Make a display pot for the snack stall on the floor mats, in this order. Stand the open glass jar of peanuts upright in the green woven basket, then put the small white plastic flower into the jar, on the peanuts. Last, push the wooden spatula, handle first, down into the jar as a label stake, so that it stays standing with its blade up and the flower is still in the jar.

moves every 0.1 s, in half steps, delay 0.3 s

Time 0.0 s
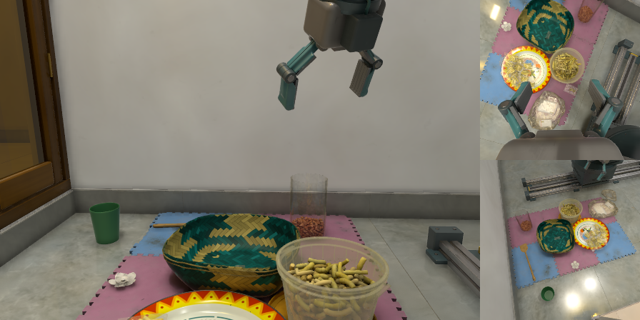C513 R528508372494586551594488532096e555462335

hold
R501506518
R502516547500500500460
R505528583501500502460
R506538613502500503460
R508544632503500505461
R509548641501502506500
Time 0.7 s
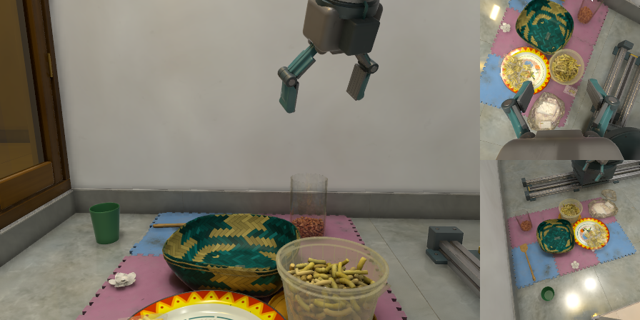C513 R528510377494586551594488532081e555464340

R511550644501502506500
R511552644503502505500
R509552646503500505500
R508552644503500505500
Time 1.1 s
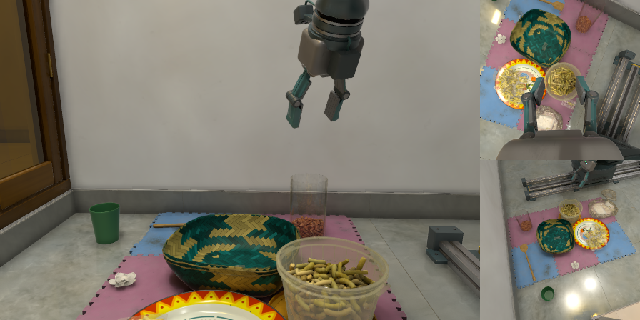C513 R530517399492585551594490532054e556470357

R508552644504500507500
R509554646504502507500
R509556646504502507500
R508556644
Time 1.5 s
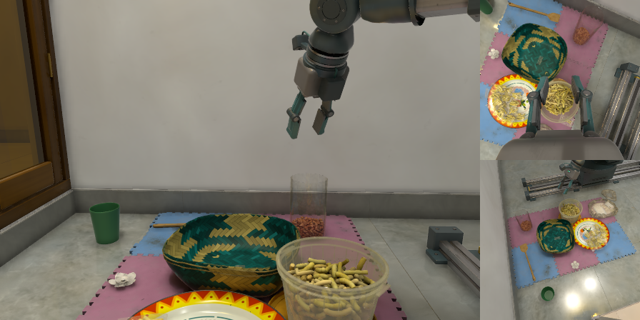C513 R531526422489584552595493531042e556477376

R510558643503500505500
R509558641503500505500
R509560641502502508500
R511562640
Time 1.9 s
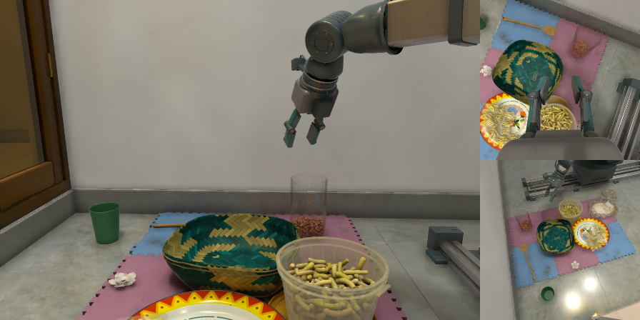C513 R532534445487583554595495530042e557485396

R510566638503502505500
R509572634503502505500
R507572614
R507570591502500503500
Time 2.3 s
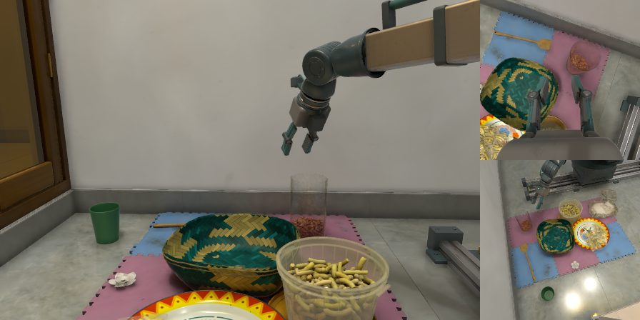C513 R534544467485582555595498530042e558494417

R504554558
R502534531
hold
hold
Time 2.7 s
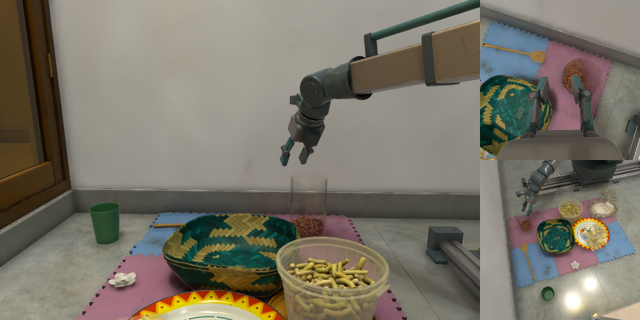C513 R535555484483581556596500529042e558504432

hold
R501504502
R503520510
R506544518
R506572518
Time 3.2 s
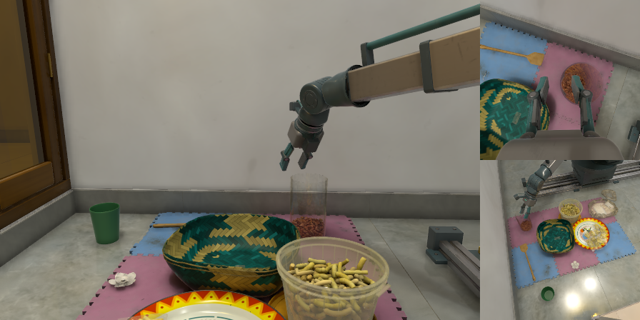C513 R535557485483581556596500530042e558506433

R503592512
R501592506
R501578502
R500550500
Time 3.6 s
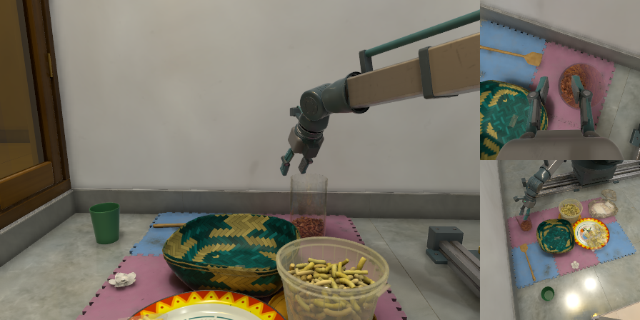C513 R536563487483581556596500530042e559511435

hold
hold
hold
R500502500
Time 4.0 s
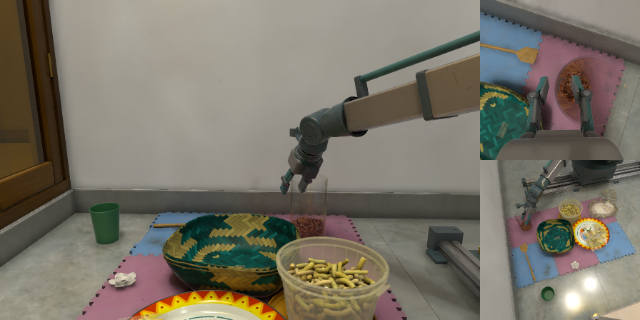C513 R536576488483581556596500529042e559523436

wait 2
R500500500500500500460
R500500500500500500460
R500500500500500500460
hold
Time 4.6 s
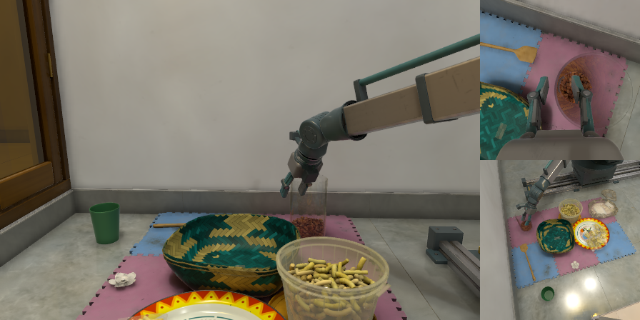C513 R536577488483581556596500529042e559523436

hold
hold
hold
hold
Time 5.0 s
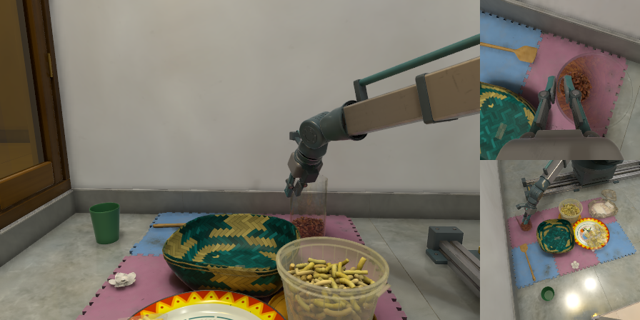C513 R536577488483581556596500529008e559523436

hold
hold
hold
hold
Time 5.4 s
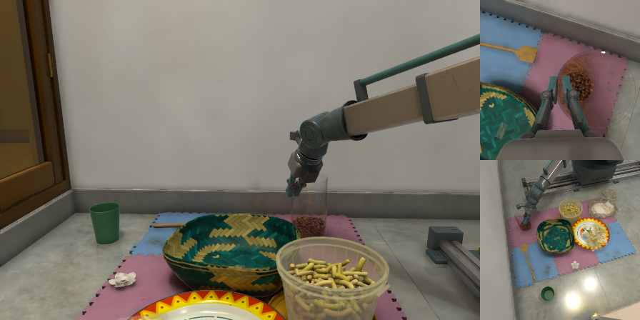C513 R536577488482581555596501529008e559523436

hold
hold
hold
hold
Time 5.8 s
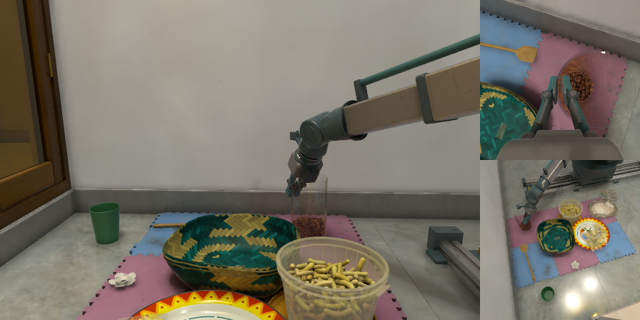C513 R536577488482581555596501529008e559523436

hold
hold
hold
hold
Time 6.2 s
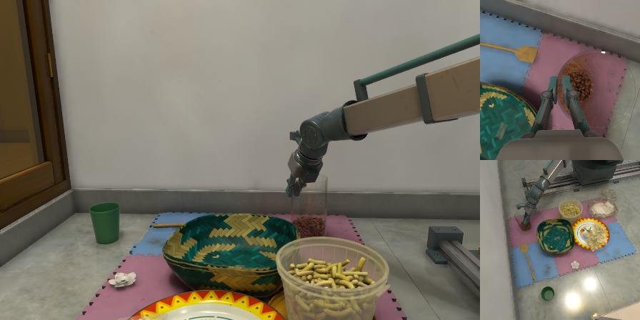C513 R536577488482581556596500529008e559523436

hold
hold
hold
hold
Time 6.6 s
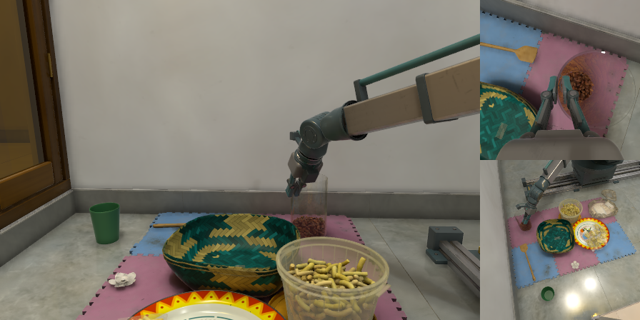C513 R536577488482581556596500529008e559523436

hold
hold
hold
R500478500
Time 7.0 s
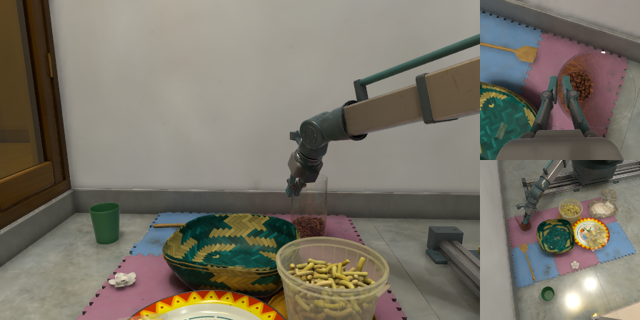C513 R536577488482581556596501529008e559523436

R499456498
R494420494502498499500
R487392487501496497500
R477374472502490499500
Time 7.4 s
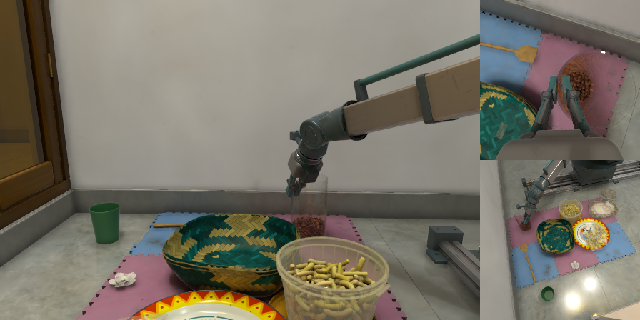C513 R536576488482581555596501529008e559522436

R464368459502488499500
R448380443502486499500
R432394428502484499500
R420418415502484499500
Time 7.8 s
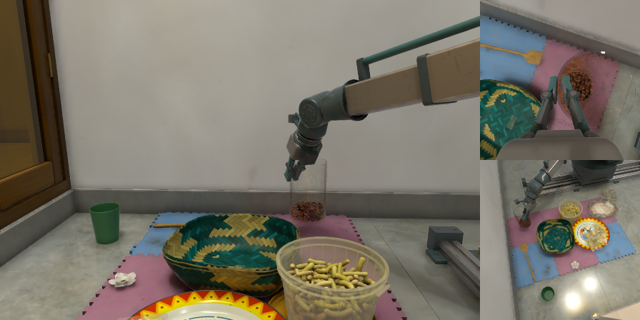C513 R533560485481582555595500532008e558506433

R412438406500484500500
R406462400500484500500
R402482397500484500500
R401504396502484499500
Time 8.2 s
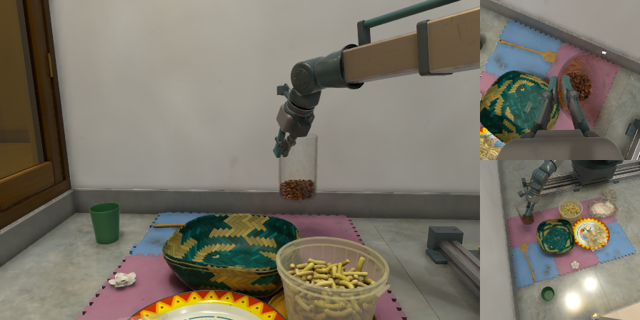C513 R525545476477581554592500539008e552495426

R402522397502484499500
R406542400502484499500
R412560406500484500500
R421580414499484498500
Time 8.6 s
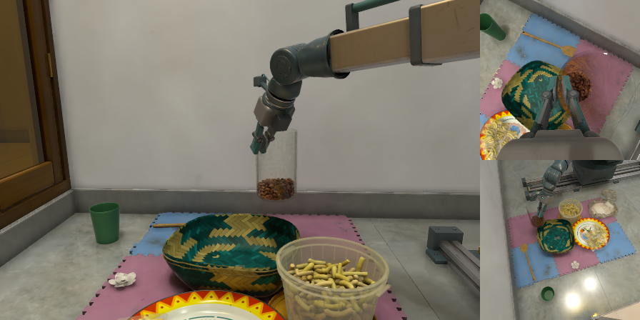C513 R509541460472581551589501546008e542492413

R431596427499486498500
R447610441501488497500
R460616456502490499500
R478604474
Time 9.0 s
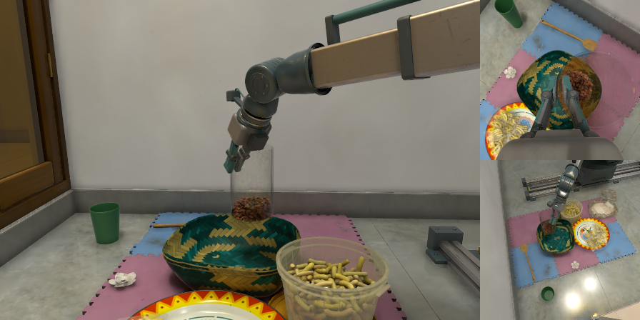C513 R493552443467581548584501555008e530503399

R488584484
R496556493
R500534496
R500516500
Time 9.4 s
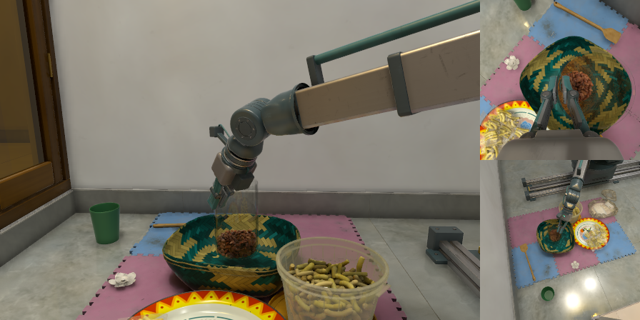C513 R487570436465581547581501559008e526518395

hold
R500500500501500497500
hold
hold
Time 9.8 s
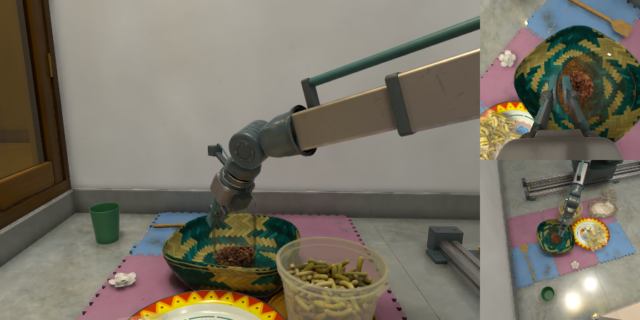C513 R486576436465581547581501559008e525522395

hold
hold
hold
hold
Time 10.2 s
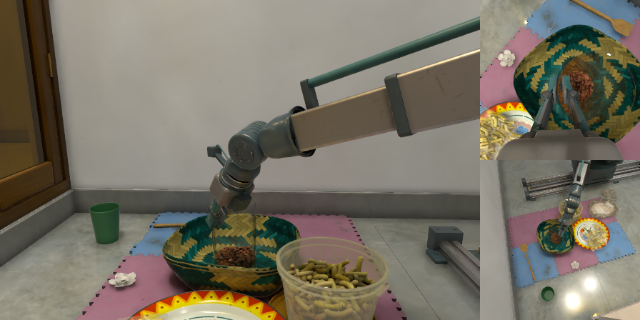C513 R486576436465581547581501559008e525522395

hold
hold
hold
hold
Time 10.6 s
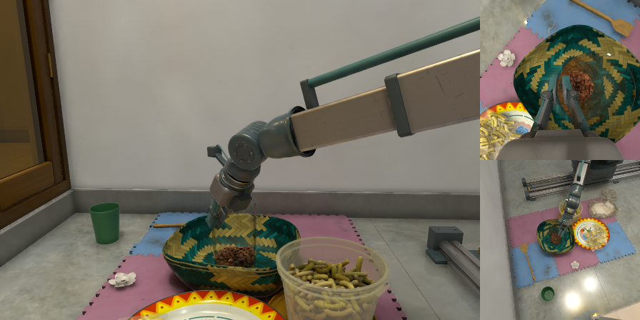C513 R486576436465581547581501559008e525522395

hold
hold
hold
hold
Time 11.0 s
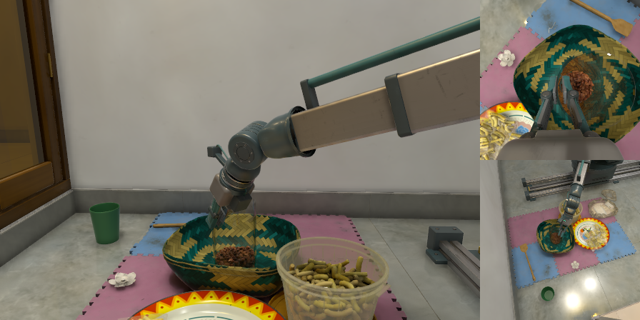C513 R486576436465581547581501559008e525522395

hold
hold
hold
hold
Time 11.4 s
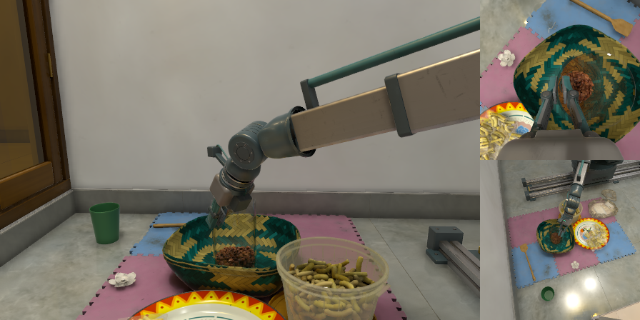C513 R486576436465581547581501559008e525522395

hold
hold
hold
hold
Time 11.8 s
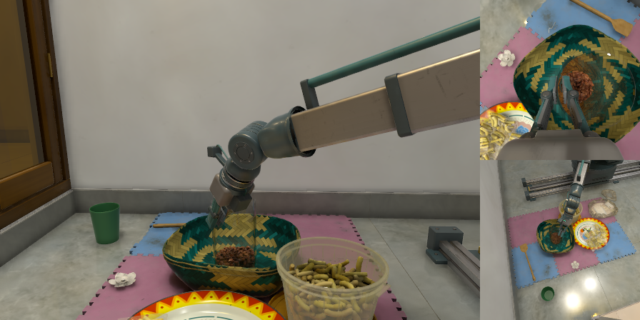C513 R486576436465581547581501559008e525522395

hold
hold
hold
hold
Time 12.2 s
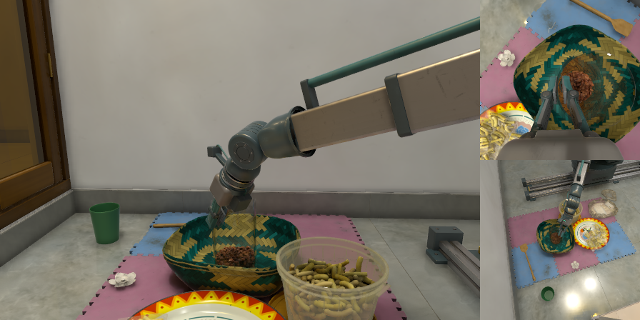C513 R486576436465581547581501559008e525522395

hold
hold
hold
hold
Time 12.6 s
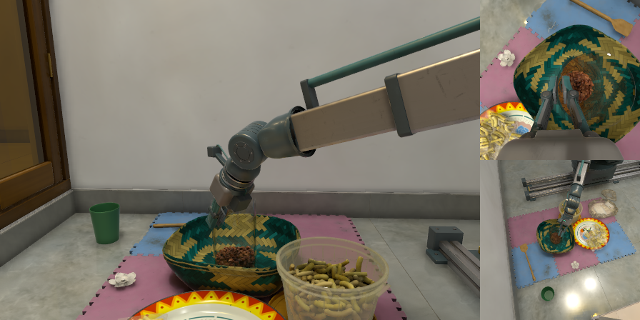C513 R486576436465581547581501559008e525522395

hold
hold
hold
hold
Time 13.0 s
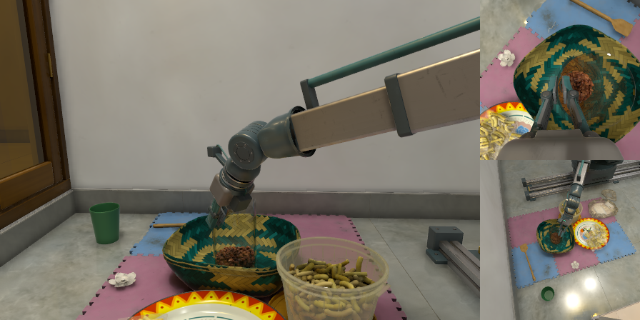C513 R486576436465581547581501559008e525522395

hold
hold
hold
hold
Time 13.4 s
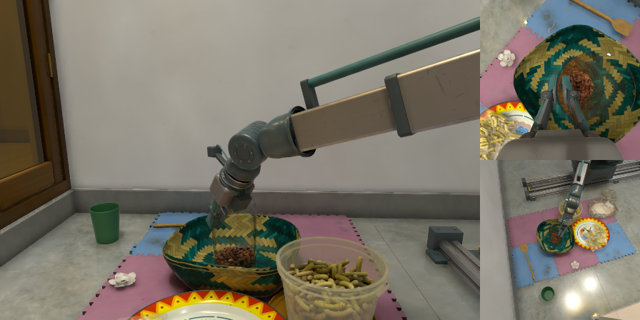C513 R486576436465581547581501559008e525522395

hold
hold
hold
hold
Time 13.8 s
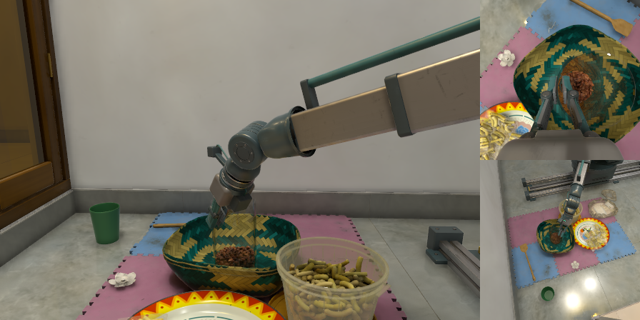C513 R486576436465581547581501559008e525522395

hold
hold
hold
hold
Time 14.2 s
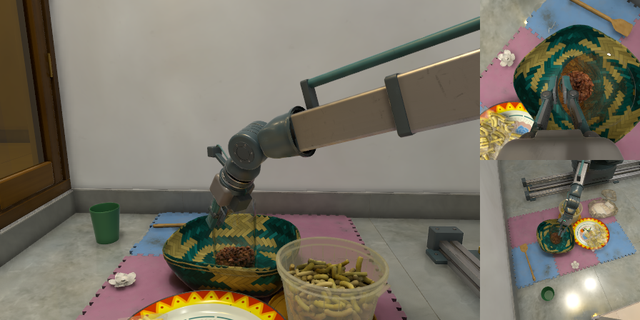C513 R486576436465581547581501559008e525522395

hold
hold
hold
hold
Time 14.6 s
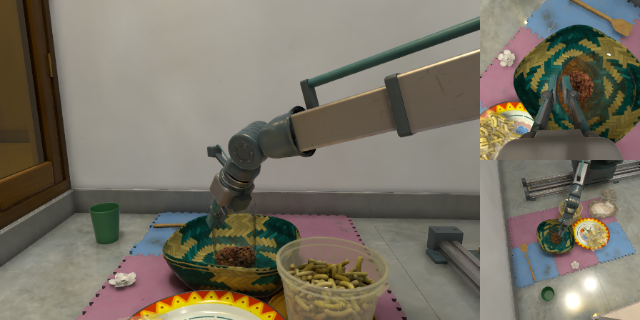C513 R486576436465581547581501559008e525522395

hold
hold
hold
R503500501
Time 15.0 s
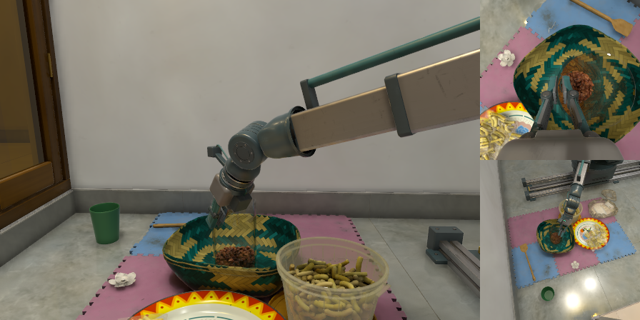C513 R486576436465581547581501559008e525522395

hold
hold
R500504500502500499528
hold
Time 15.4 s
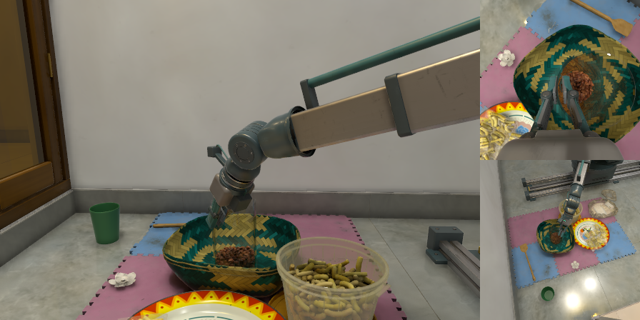C513 R486576436465581547581501559008e525522395

hold
hold
hold
hold
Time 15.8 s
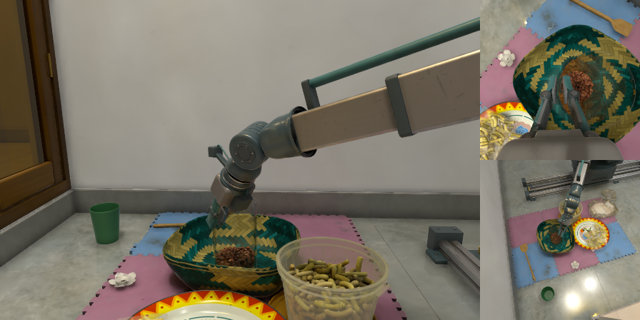C513 R487577436465581547581501559014e526523395

hold
hold
hold
hold
